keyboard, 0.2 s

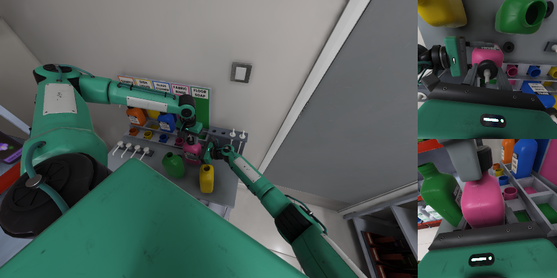R -92 653 460, -91 30 27, 29 0 96, 62. L -87 554 459, 0 100 1, -92 -1 39, 43. Base. Camera 741, 0 76 64, 100 0 0

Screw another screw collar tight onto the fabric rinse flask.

R> x5 L> z10
